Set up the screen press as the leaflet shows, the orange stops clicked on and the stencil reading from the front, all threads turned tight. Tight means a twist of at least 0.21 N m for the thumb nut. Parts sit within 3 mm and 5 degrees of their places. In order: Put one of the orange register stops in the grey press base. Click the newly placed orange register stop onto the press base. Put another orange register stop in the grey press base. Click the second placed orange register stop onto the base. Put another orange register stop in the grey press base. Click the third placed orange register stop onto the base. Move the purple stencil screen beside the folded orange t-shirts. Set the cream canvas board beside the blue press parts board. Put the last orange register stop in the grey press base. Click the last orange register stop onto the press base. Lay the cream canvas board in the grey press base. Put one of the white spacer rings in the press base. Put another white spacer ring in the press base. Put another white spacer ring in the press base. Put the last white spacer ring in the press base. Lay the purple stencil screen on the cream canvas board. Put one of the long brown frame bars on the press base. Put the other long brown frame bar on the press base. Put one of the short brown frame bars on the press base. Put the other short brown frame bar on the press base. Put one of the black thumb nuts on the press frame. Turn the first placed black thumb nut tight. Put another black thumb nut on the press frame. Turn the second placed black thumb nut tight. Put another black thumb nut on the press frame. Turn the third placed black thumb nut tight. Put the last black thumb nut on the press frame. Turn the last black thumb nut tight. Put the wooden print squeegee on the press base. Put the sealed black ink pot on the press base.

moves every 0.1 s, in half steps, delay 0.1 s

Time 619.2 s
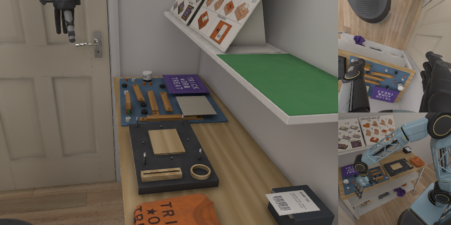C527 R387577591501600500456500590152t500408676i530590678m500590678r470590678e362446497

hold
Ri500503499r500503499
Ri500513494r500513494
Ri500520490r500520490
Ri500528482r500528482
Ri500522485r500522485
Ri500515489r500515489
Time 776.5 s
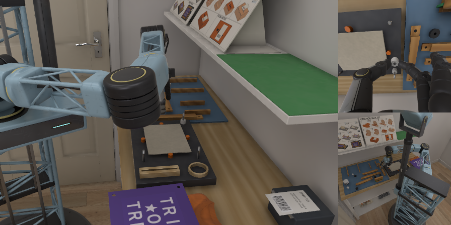C527 R498630515515599499497501600016t500480676i530600675m500519678r470595676e481570403

R560496385498536497500m500492497r500502499e449496421
R560496385498536497500t500504499i500503498m500493498r500506497e449496430
R563496386498536497500t500503499i500503498m500495498r500508496e451496436
R562496389497534495500t500504499i500504497m500493498r500508496e452494443
R558496391497534495500t500505498m500492497e456498449
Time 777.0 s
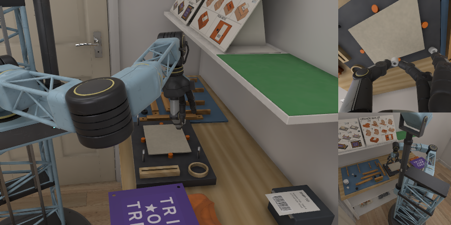C527 R516629484516598493531501595016t500479676i530602673m500519678r470601673e467570382

R554498398497532495500t500506498i500499500m500491497r500501500e460500456
R547500414498526497500i500496502m500490497r500496502e465496465
R535502433498520497500t500507497i500494503m500489496r500495503e473496474
R523504456498514497500t500506498i500494503m500490497r500495502e486504485
R515508475498508497500t500507497i500495503m500489496r500495502
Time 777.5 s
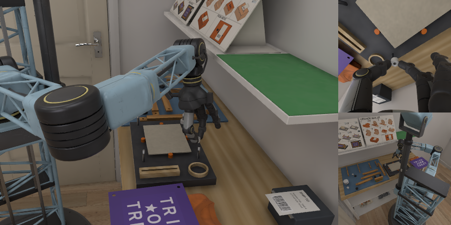C527 R528629461517598488553501585015t500480676i530600674m500519678r470601674e457570371

R507510489499504498500t500504498i500498501m500492497r500497501
R501508497t500503499i500504498m500494498r500503498
Ri500508496r500508496
Ri500509495m500495498r500509495
Ri500508496r500508496
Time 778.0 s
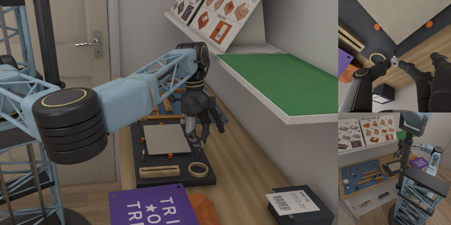C527 R529631459518598487556501583016t500479676i530602673m500519678r470602673e456571369

hold
hold
R500502500i500502499r500502499
R500504500
R500506500
R498506501
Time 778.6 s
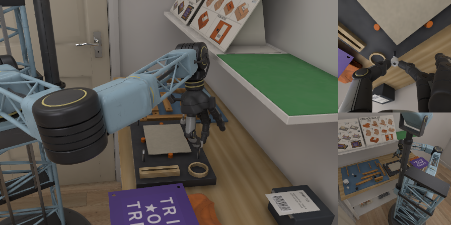C527 R530631459518598487556501583016t500479676i530609669m500519678r470609669e456571369

R498508501
R500510500
R500510500
R500510500
R500510500
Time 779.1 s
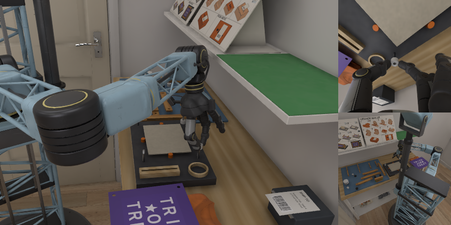C527 R529633459518598487556501583016t500479676i530610669m500519678r470610668e456572369

R499510498
R499510498e498512497
R500510500e498512497
R500510500e499508498
R500508500e499504498
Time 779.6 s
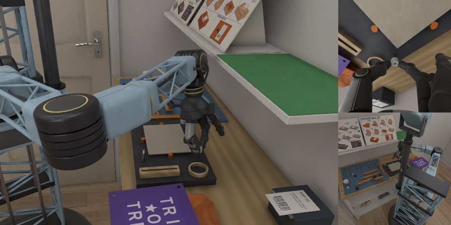C527 R529636459518598487556501583016t500479676i530610669m500519678r470610669e456574369

R500508500e503508501
R500510500
R498510501
R498512501
R500510500
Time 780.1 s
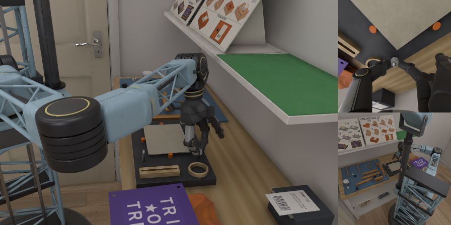C527 R529639459518598487556501583016t500479676i530610669m500519678r470610669e456575369

R500510500
R500510500
R500510500
R500510500
R500508500t500503499m500496499
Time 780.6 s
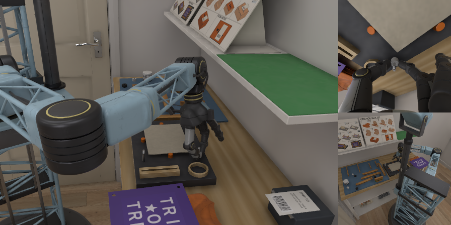C527 R529642459518598487556501583016t500479676i530610669m500519678r470610669e457576369

R500506500t500501500m500499500
Rt500499500m500501500
hold
Rt500499500m500501500
Rt500499500m500501500
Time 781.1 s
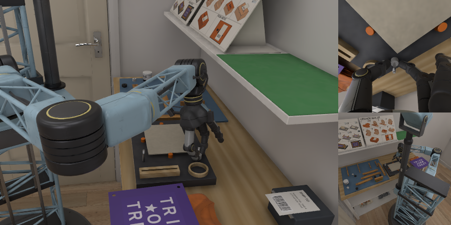C527 R530643459518598487556501583019t500478676i530610669m500520678r470610669e457577369

Rt500496500m500503500
Rt500494500i500505497m500505500r500505497
Rt500494500i500510493m500504500r500510493
Rt500495500i500511491r500511491
Rt500496499i500507494r500508493
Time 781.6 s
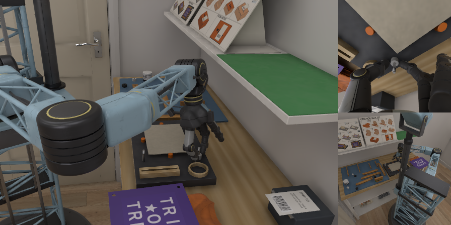C527 R530643459518598487556501583027t500473676i530615666m500524678r470615665e457577369

Rt500498499i500505496r500506495
Rt500501500i500506494r500504496
Rt500502500i500508493
Ri500505496
R500496500t500499500i500505496m500502500r500505496
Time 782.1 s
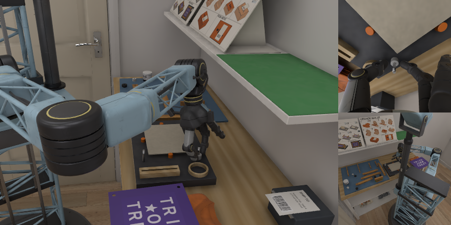C527 R530643459518598487556501583030t500471676i530620661m500525678r470622660e457577369

R500484500t500499500r500505496e501500502
R499470503
R497448511
R497430527502504499500e512462516
R490440566503512498500e535474540
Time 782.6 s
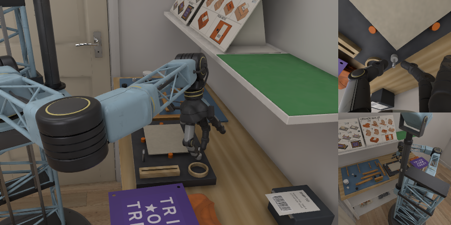C527 R529637460518598487556501583032t500471676i530623658m500527678r470624658e457574370

R487464603505518497500e555482561
R485486628507520496500e566492575
R483500629507520496500e566494584
R483508629508520498500e565500589
R482508630508520498500e561506591
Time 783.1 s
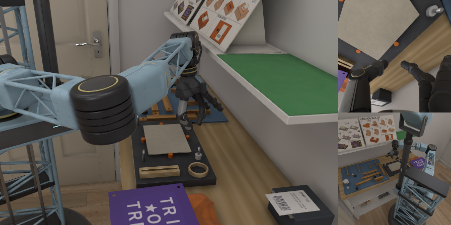C527 R526628486519598490568495573032t500471676i530623658m500527678r470625657e470569386

R482508630508520498500e557506592
R483508629510520497500e552506595
R484506630510520497500e549508601
R483508629508520498500e544508606
R483508629508520498500e538504608
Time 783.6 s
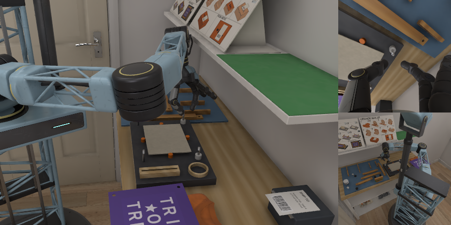C527 R521630521520598493580488558032t500471676i530623658m500527678r470625657e485570413

R482508627510520497500e532506609
R481506628509520495500e528512609
R482506630510520497500e521508611
R482508630510520497500e515506612
R483508629510520497500e510510615
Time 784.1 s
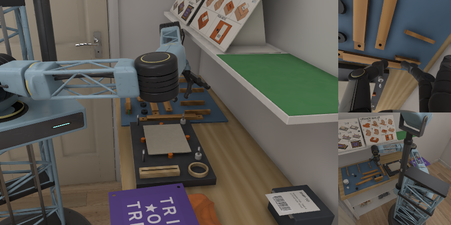C527 R516632557521598496590482540032t500471676i530623658m500527678r470625657e493572444

R483508629510520497500e504510616
R483508629510520497500e498508618
R483506629510520497500e492510619
R483506629510520497500e485508616
R483508629510520497500e479510617
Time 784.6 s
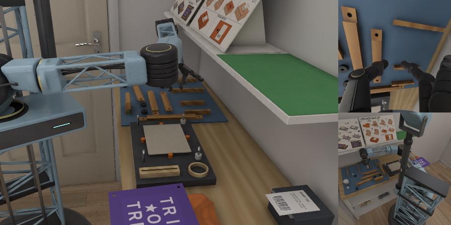C527 R511634592522598499596478520032t500471676i530623658m500527678r470625657e493574476

R482506627511520496500e473510616
R484506621511518496500e469508612
R486506613510518497500e464510600
R490506597508514498500e465510586
R491508575506512499500e469508569
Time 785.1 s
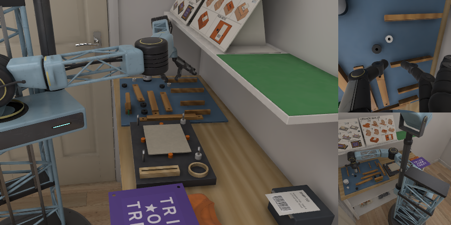C527 R506636625524597502597476500032t500471676i530623658m500527678r470625657e485576508

R496510549504508500500e478508546
R499510529504504500500e489506521
R500508512e498506504
R499506503e501506502
hold
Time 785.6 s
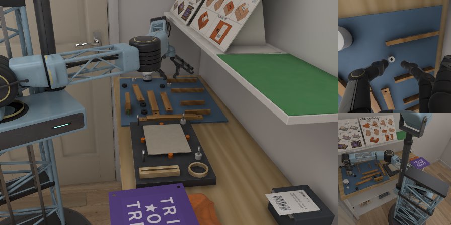C527 R505639638523597504597477493032t500471676i530623658m500527678r470625657e479578520

hold
hold
hold
hold
R501508497499500503500
R501518497498500508500
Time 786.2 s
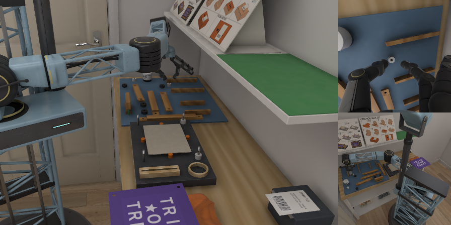C527 R505639638524597504597477493032t500471676i530623658m500527678r470625657e480579519

R502530496498500515500
R503536498497500523500
R502526499495500524500
R503512501496500521500e487522522
R500504500498500515500
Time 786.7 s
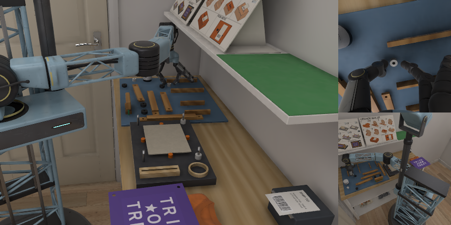C527 R505646638507600501600493494032t500471676i530623658m500527678r470625657e478584523

R500506500498500508500
R500504500
R499504498500500500500
hold
hold
